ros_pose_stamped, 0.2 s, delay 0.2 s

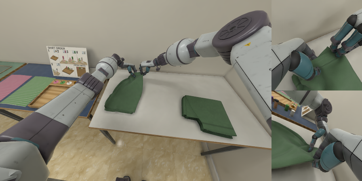R 899 19 100, 9 22 -97, 36 90 24, 0, tips 20 42 154, 26 63 154, 6 63 155. L 921 96 46, -43 -51 -74, -86 49 16, 0, tips 22 -50 152, 30 -70 155, 6 -68 153. Base. Camera 192 8 662, 65 7 -76, 11 -99 0
right_pose: {position: {x: 0.8992, y: 0.0186, z: 0.0996}, orientation: {x: 0.185, y: 0.975, z: 0.118, w: 0.022}}
right_gripper: {position: 0.0000}
right_thumb: {thumb_x: 0.0203, thumb_y: 0.0425, thumb_z: 0.1539}
right_index: {index_x: 0.0256, index_y: 0.0627, index_z: 0.1545}
right_middle: {middle_x: 0.0058, middle_y: 0.0625, middle_z: 0.1554}
left_pose: {position: {x: 0.9213, y: 0.0963, z: 0.0461}, orientation: {x: 0.491, y: -0.795, z: 0.112, w: 0.340}}
left_gripper: {position: 0.0000}
left_thumb: {thumb_x: 0.0221, thumb_y: -0.0502, thumb_z: 0.1518}
left_index: {index_x: 0.0305, index_y: -0.0702, index_z: 0.1547}
left_middle: {middle_x: 0.0063, middle_y: -0.0681, middle_z: 0.1534}
base: {forward: 0.0000, left: 0.0000, turn_left: 0.000}

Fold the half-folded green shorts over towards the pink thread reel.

right_pose: {position: {x: 0.8996, y: 0.0154, z: 0.0993}, orientation: {x: 0.186, y: 0.975, z: 0.117, w: 0.022}}
right_gripper: {position: 0.0245}
right_thumb: {thumb_x: 0.0216, thumb_y: 0.0297, thumb_z: 0.1534}
right_index: {index_x: 0.0298, index_y: 0.0848, index_z: 0.1562}
right_middle: {middle_x: 0.0059, middle_y: 0.0845, middle_z: 0.1557}
left_pose: {position: {x: 0.9212, y: 0.0969, z: 0.0462}, orientation: {x: 0.491, y: -0.795, z: 0.112, w: 0.340}}
left_gripper: {position: 0.0003}
left_thumb: {thumb_x: 0.0242, thumb_y: -0.0698, thumb_z: 0.1443}
left_index: {index_x: 0.0292, index_y: -0.0532, index_z: 0.1479}
left_middle: {middle_x: 0.0067, middle_y: -0.0617, middle_z: 0.1502}
base: {forward: -0.0001, left: 0.0000, turn_left: 0.000}
